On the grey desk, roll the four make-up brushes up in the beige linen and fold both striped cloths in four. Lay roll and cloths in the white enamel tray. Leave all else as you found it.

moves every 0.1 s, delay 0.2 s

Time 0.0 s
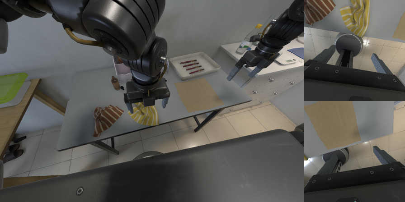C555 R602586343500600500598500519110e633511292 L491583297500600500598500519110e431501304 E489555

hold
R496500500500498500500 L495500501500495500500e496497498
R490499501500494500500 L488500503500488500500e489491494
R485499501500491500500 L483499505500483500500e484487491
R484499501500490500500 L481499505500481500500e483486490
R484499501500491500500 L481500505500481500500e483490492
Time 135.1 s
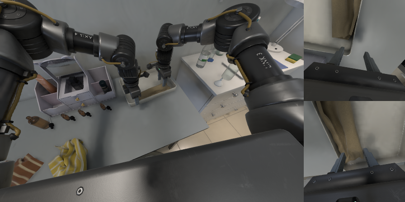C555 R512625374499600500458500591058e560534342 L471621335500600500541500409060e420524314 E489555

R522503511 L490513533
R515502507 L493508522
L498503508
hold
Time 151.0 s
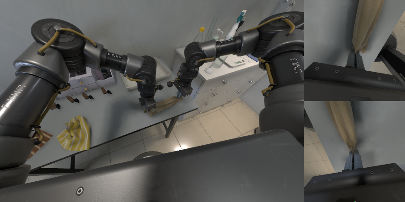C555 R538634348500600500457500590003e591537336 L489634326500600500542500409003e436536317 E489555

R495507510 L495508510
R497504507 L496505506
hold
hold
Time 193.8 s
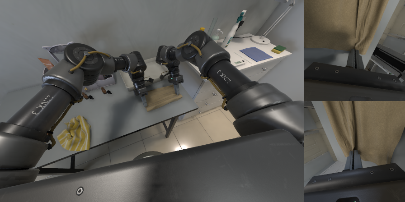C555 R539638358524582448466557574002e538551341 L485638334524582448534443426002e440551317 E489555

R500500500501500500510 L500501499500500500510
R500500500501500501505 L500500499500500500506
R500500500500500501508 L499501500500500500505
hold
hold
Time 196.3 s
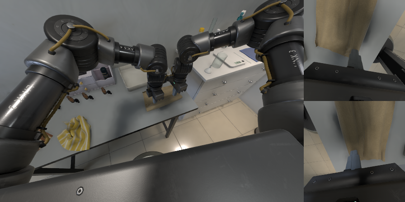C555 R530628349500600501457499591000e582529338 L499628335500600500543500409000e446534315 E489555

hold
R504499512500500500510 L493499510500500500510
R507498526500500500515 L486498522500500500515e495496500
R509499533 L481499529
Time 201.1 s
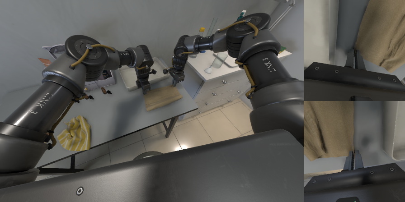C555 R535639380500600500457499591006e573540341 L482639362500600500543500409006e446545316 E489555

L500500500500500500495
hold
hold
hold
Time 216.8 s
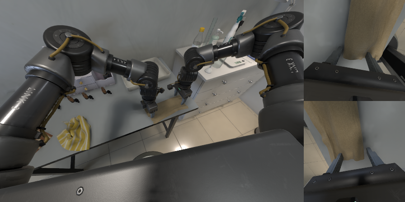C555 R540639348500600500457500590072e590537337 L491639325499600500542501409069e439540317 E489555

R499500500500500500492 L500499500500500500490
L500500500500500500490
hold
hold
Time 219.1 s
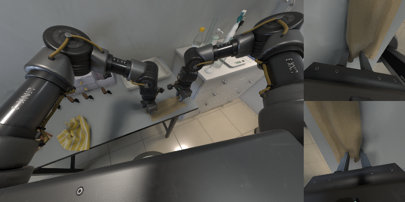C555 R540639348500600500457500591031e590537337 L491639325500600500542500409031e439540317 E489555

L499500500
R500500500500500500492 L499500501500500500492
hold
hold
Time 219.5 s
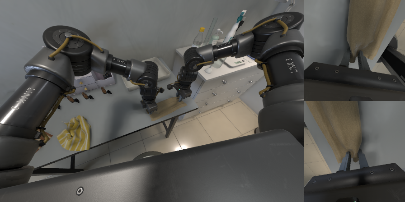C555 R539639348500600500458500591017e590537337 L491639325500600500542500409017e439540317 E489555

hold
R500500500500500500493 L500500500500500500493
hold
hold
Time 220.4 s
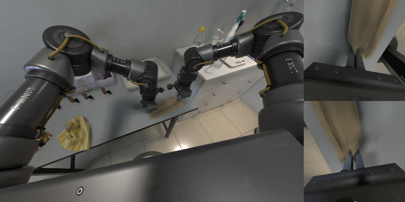C555 R539639348500600500457500591008e590537337 L491639325500600500542500409004e439540317 E489555

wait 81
R500499501 L499499500
R501497501 L499498500
R501495501 L499496499
R501495500 L499495499
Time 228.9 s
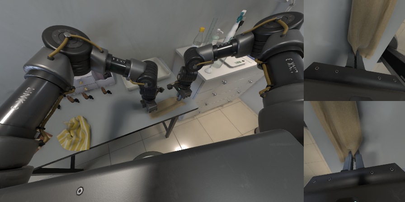C555 R539639348500600500457500591008e590537337 L491639325500600500542500409004e438539317 E489555

R500494500 L499494500
R500494500 L500494500
R500493500 L500493500
R500493499 L500493499
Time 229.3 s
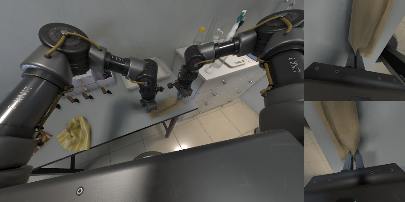C555 R540637349500600500457500590008e590536336 L491637325500600500542500409004e438538317 E489555

R500492499 L499492500
R500491500 L499491500
R500490500 L500490500e501488498
R500490499 L500490500e502489498
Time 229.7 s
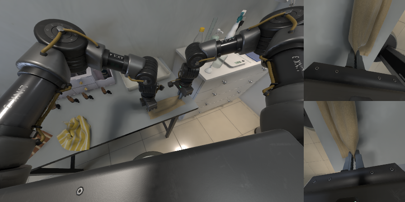C555 R540634348500600500457500591008e591534336 L490634325500600500542500409004e437536317 E489555

R500493499 L500493500e500494499
hold
L500500500
hold
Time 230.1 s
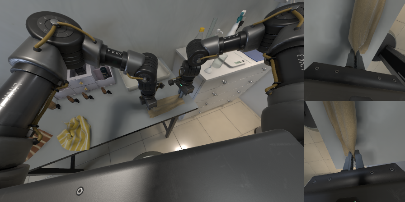C555 R540631348500600500458500591008e591532335 L490631325500600500542500409004e437533316 E489555

hold
hold
R500493500501500500500 L500493500501500500500
R499486501502500501500 L499486501502500501500
R498482502503500501500 L498482502502500501500
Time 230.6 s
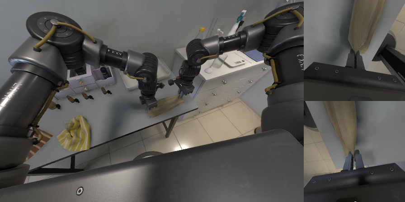C555 R540631348500600500458500591008e591532335 L490631325500600500542500409004e437533316 E489555

R498484502502500501500 L498483502502500501500
R498484503502500501500 L497484503502500501500
R497486504502500501500 L497486504503500501500
R496486505504500502500e503489496 L496486505504500502500
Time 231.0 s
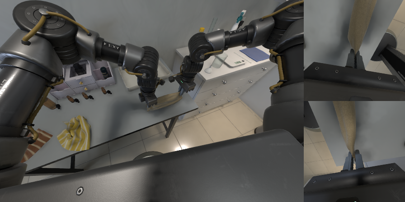C555 R539624349499600503457497590008e593528334 L490624326499600503542503409004e437528315 E489555

R495486506506500503500 L495486506506500503500
R495487508507500503500 L495487508507500503500
R494487510507500503500 L494488510507500503500
R493488512507500503500 L493489512506500503500
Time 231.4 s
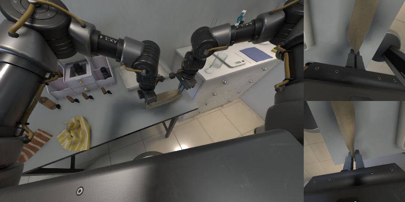C555 R538619351496599509458490590008e594524332 L488619328496599510542511410004e437523314 E489555

R492489514507500503500 L492489514507500504500
R492490515507500503500 L492489515507500504500
R492490514506500503500 L492490514507500503500
R495494509504500502500 L494494510
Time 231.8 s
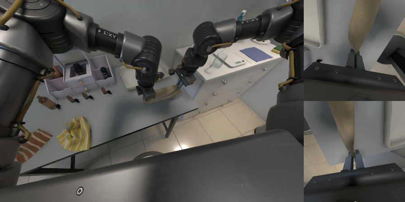C555 R535614356491598519458479588008e595522331 L485614333491598519541521411004e438519312 E489555

R497497504
hold
R500500500
hold
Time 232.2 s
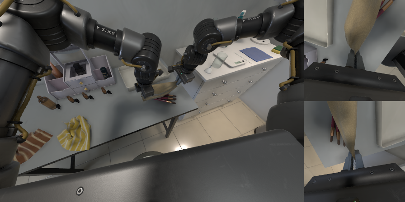C555 R533612360489597524459474587008e595522331 L484612337489597523541526412004e438517312 E489555

hold
hold
hold
hold
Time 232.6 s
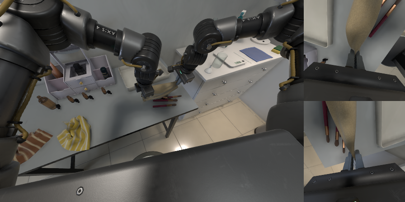C555 R533612360489597524459474587008e595522331 L484612337489597523541526412004e438517312 E489555

hold
hold
hold
hold
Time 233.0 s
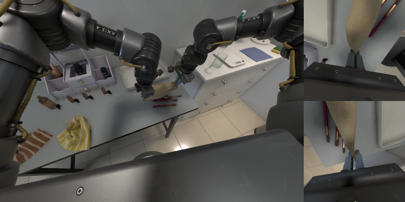C555 R533612360489597524459474587008e595522331 L484612337489597523541526412004e438517312 E489555

hold
hold
R500493499498500499500 L500493499498500499500
R499487498496500498500 L499487498496500498500e495489496
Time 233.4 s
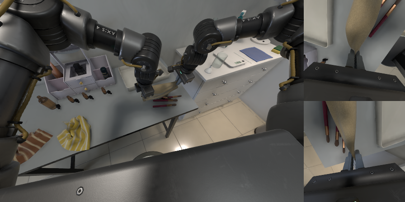C555 R533612360489597524459474587008e595522331 L484612337489597523541526412004e438517312 E489555

R497484497495500498500 L497484497495500498500e490488496
R495485495495500498500 L496485495495500498500e488491497
R495487495495500497500 L495487495495500497500e486494498
R494489495494500497500 L495489495494500497500
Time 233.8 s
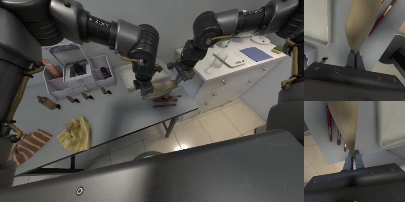C555 R532607359491598518458480589008e594519331 L483607336491598518541520411004e436514311 E489555

R493491494494500497500 L493491494494500498500
R492491493494500498500 L492491493494500498500
R490493491494500497500 L490492491494500497500
R488493490494500497500e481490502 L488493490494500497500
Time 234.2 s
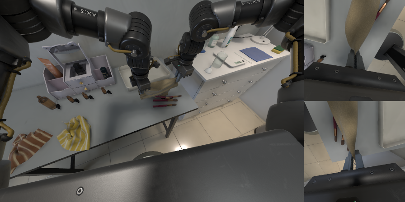C555 R530603357495599511458488590008e589515331 L481603333495599511542512410004e431511310 E489555

R485494488494500497500 L485495488494500497500
R485495488494500497500 L485496488494500498500
R491498492 L490498492496500498500
hold
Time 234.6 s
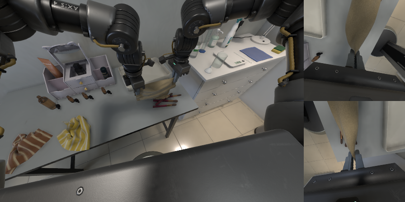C555 R525600352499600502457498590008e582512332 L476600329499600503542503409004e423510309 E489555

hold
R501500500
hold
hold
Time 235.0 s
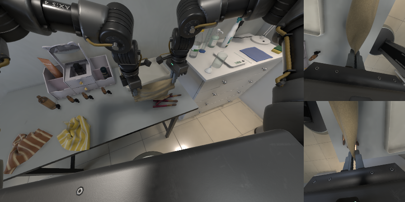C555 R523600351500600500458500591008e578511332 L474600328500600500542500409004e418511309 E489555

hold
hold
hold
hold
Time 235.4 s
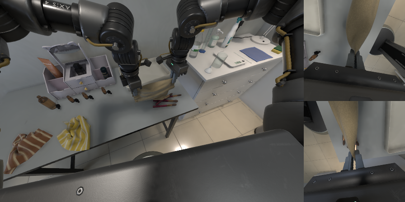C555 R523600351500600500457500591008e579511332 L474600328500600500542500409004e419511309 E489555

hold
hold
hold
hold
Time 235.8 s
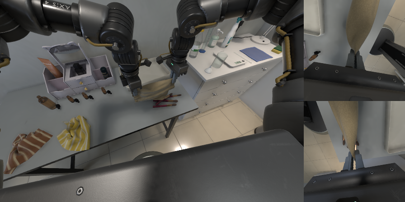C555 R523600351500600500457500590008e579511332 L474600328500600500542500409004e419511309 E489555

hold
hold
hold
R482500494500501500500 L482500494
R464500488 L464500488500501500500
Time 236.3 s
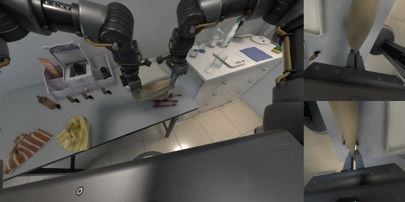C555 R523600351500600500457500590008e578511332 L474600328500600500542500409004e419511309 E489555

R454500484500502500500 L453501485500502500500e457496489
R455501484500502500500 L454501485
R461502484500502500500 L460501486499502500500
R466503485500502501500 L465502487499502501500
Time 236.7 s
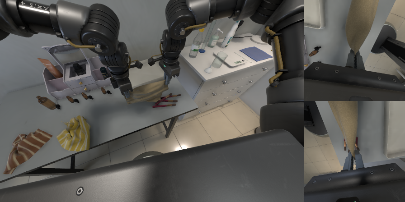C555 R512600347500600500459500591008e569511334 L463600324500600500541500409004e407510306 E489555

R468503486500502501500e469499499 L467503488500502501500
R468503485 L467503488500502500500
R471503485500502500500 L470503489
R474504486 L473504489500501500500
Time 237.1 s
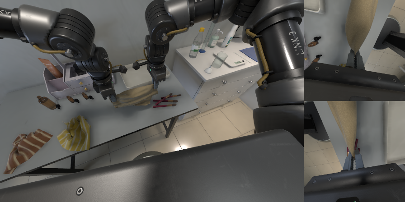C555 R497601341500600500462500592008e555512335 L447601319500600500539500408004e392511301 E489555

R477508487 L476508489e479503489
R478512486 L477512488
R479517485 L478517487
R481521484 L480522486
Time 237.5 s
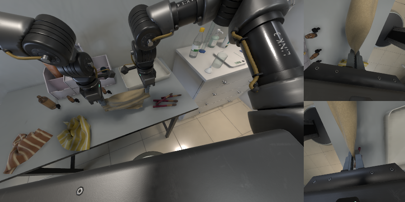C555 R486603335500600500463500593008e544513335 L436603314500600500537500407004e382512296 E489555

R487524485 L486524486
R493524486 L492523487
R500522485 L499522487
R504520484 L504520485500501500500
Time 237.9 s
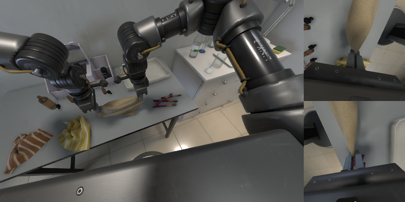C555 R479612329500600500463500593008e536519335 L429612309500600500537500407004e375518293 E489555

R507520482 L507520483
R507520483 L507519482
R506520486 L506519485e507513509
R504519490 L504519489e507513508
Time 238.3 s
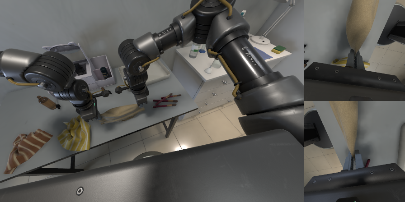C555 R480620323500600500463500593008e533525337 L429620303500600500536500407004e375525296 E489555

R502519497 L502519497
R499518504e496511501 L499519504
R496517510 L496517510
R495516512 L494516512
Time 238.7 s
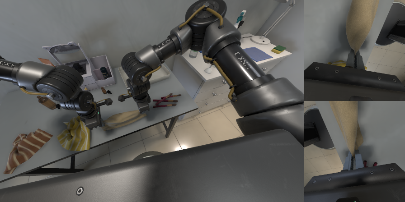C555 R481628319500600500463500593008e532531338 L431628299500600500536500407004e377531299 E489555

R494514515 L493514515
R493513517 L494513517
R494510517 L494510517
R495508514500500500503 L495508514500500500510
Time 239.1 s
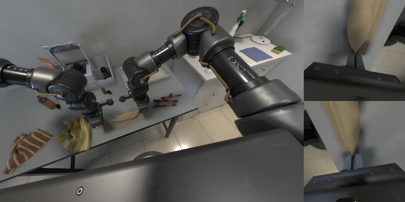C555 R480635323500600500463500593008e531536338 L429635304500600500536500407004e375537299 E489555

R497504508 L497504508500500500506
hold
hold
hold
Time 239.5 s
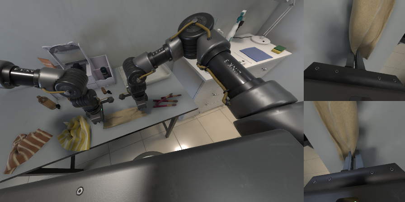C555 R478638329500600500463500593009e530539338 L427638309500600500536500407011e374540299 E489555

hold
R500500500500500500511 L500500500500500500509
hold
hold
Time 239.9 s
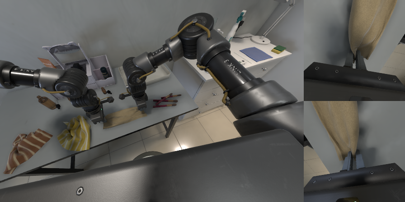C555 R477638329500600500463500593011e530539338 L426638309500600500536500407009e374540299 E489555

hold
R500498500 L500498500
R501493500 L500493499
R501487500 L500487499
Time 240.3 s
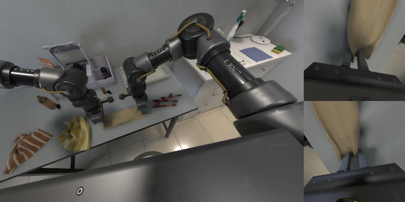C555 R477638329500600500463500593022e530539338 L426638309500600500536500407018e374540299 E489555

R502481498 L500481498
R502479496 L500479496
R503482492 L503482492
R504486487 L508486487500500500506
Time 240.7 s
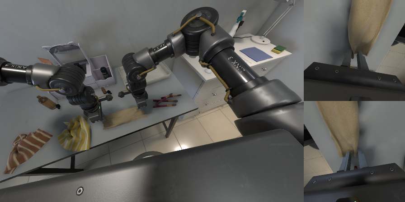C555 R478632328500600500463500593022e531535338 L426632309500600500536500407018e374536298 E489555

R506490479e500489498 L514490481e511488505
R506492473 L516492478
R504496480 L512496484
R502498492
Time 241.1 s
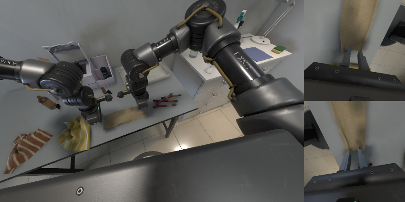C555 R480627322500600500463500593022e532530337 L430627303500600500536500407024e376531298 E489555

hold
L499500500
hold
hold
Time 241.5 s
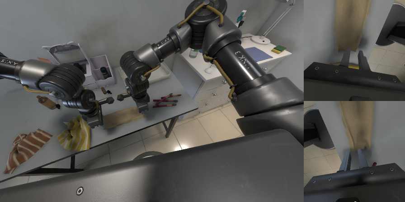C555 R481626318500600500463500593022e532529337 L432626300500600500536500407024e379529300 E489555

hold
hold
R502507500 L498507500
R504513500 L497513500
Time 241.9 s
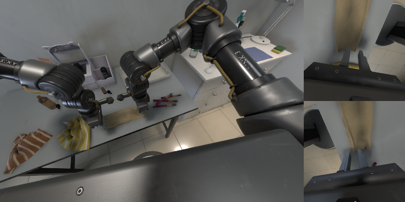C555 R481626319500600500463500593022e532529337 L432626300500600500536500407024e378529300 E489555

R506516500500501500500 L496516499
R505515500 L496515500
R504513499 L497514499
R502512499 L498512500
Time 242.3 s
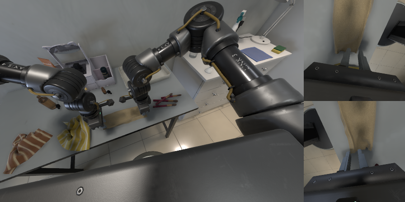C555 R482631319500600500464500593022e532533338 L431631300500600500536500407024e377533300 E489555

R501511500 L499511499
R500511500 L499510500
R500509500 L500509500
R500509500 L500509500
